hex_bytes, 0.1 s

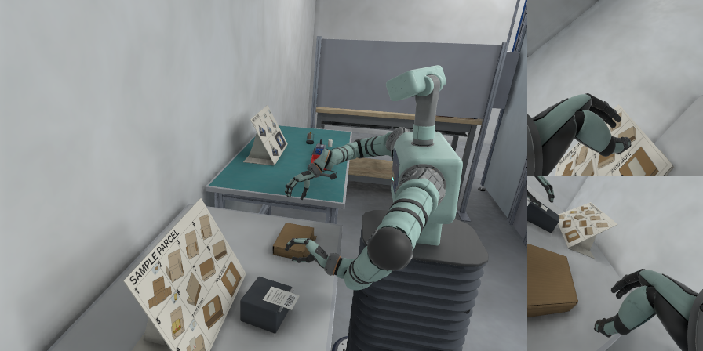R 146 656 1368, -29 93 -21, -87 -35 -34, 49, tips 13 8 105, 18 71 105, 4 70 105. L 103 657 966, -80 47 37, 43 88 -21, 28, tips 12 -19 104, 18 -60 105, 3 -59 106. Base. Camera 787, 1 38 92, 100 -2 0

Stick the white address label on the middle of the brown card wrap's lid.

81A8017F87FF7F77FD6178008008008008008008008008007F08097ED8078037FBA728008008008008008008008008007638E1804
